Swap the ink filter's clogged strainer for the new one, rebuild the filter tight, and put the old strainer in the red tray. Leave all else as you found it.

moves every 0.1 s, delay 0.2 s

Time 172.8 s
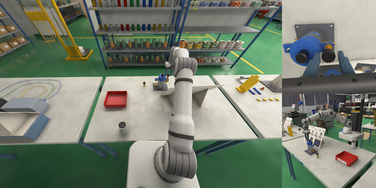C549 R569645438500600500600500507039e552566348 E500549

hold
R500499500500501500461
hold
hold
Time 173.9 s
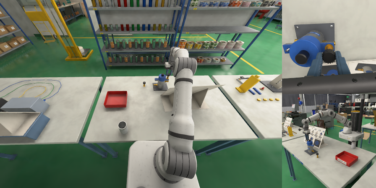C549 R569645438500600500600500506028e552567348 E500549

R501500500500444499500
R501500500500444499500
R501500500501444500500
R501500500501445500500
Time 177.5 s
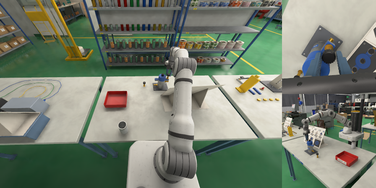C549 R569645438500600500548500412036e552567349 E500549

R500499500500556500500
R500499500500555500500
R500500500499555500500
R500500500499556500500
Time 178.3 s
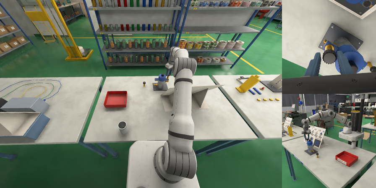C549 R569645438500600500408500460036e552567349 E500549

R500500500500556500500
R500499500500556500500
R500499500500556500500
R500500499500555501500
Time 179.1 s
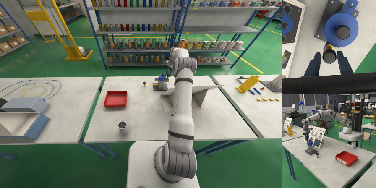C549 R569645438500600500477500597036e552567349 E500549

R501499500500555500500
R500500500500556500500
R500500500500556500500
R500500499500555500500
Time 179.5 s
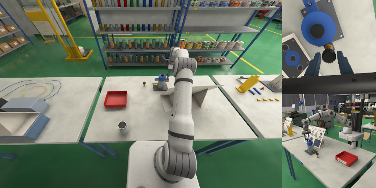C549 R569645438500600500556500583036e552567349 E500549

R500499499500555500500
R500499500499548500464
R500500500500510500500
R500500500500469500500
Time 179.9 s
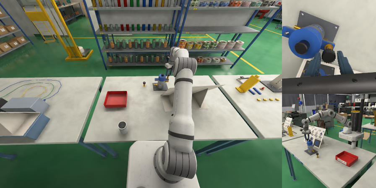C549 R569644438500600500598500519036e552567349 E500549

R500499500500448500500
R501499500501444500500
R501499500501444500500
R501499500501444500500
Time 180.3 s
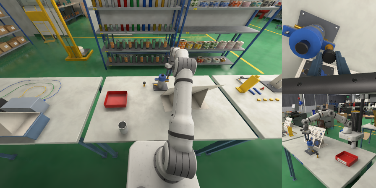C549 R569645438500600499577501564028e552567349 E500549

R501499500501444500500
R501499500501444500500
R501499500501445500500
R501499500501445500500
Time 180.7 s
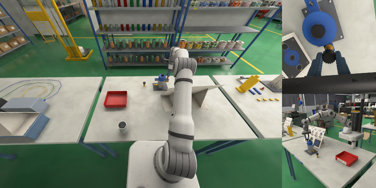C549 R569645438500600499504501600028e552567349 E500549

R501499499501444500500
R501499499501444500500
R501499499501444500500
R501499499501444501500
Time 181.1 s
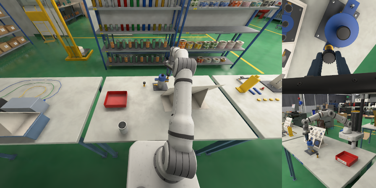C549 R569645437500600499423501563028e552567349 E500549

R501499499501445501500
R501499499501445501500
R501499499501444501500
R501499499500444501500
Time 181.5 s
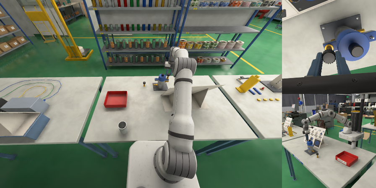C549 R569645438500600500401500486028e552567348 E500549

R501499499500445500500
R501499499500445500500
R501499499500444500500
R501499499500444500500
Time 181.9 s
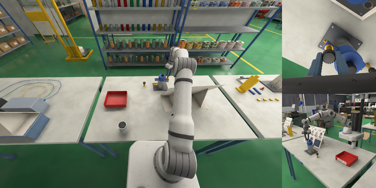C549 R569645438500600500435500424028e552567348 E500549

R501499499500444500500
R501499499500444500500
R501499499500445500500
R501499500500445501500
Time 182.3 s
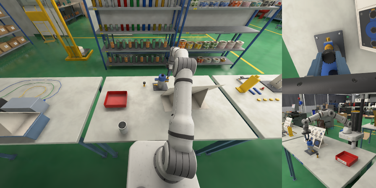C549 R569645438500600500512500401028e552567348 E500549

R501499500500444501500
R501499500501448500500
R501499500501467500500
hold
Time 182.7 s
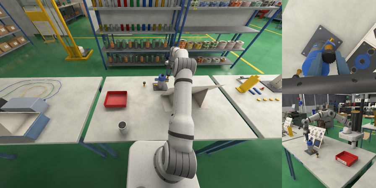C549 R569645437500600499585499448028e552567349 E500549

hold
hold
R501499500501523500515
R501499500500546500508
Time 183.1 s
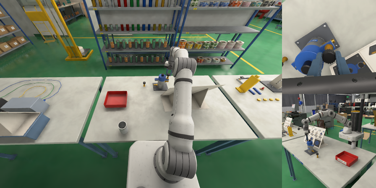C549 R569645438500600499590499457028e552567349 E500549

R501499500500556500500
R500500500500556500500
R499500500500556500500
R500500499500556500500
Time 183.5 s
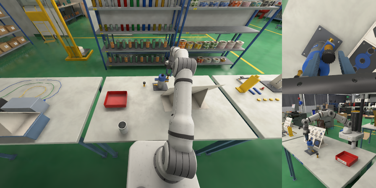C549 R569645438500600499538499408036e552567349 E500549

R500500499500556500500
R500499500500555500500
R500499500500555500500
R500500500499556500500
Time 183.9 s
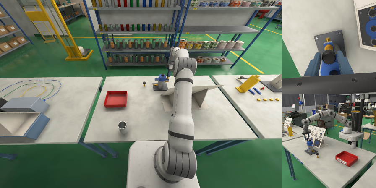C549 R569644438500600500458500409036e552567348 E500549

R500500499499556500500
R500500500500555500500
R500499500500555500500
R500499499500556500500
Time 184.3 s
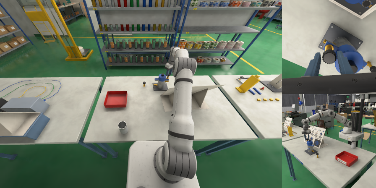C549 R569645438500600500405500469036e552567348 E500549

R500500500500556500500
R500500500500555500500
R500500500499555500500
R500500499499556500500
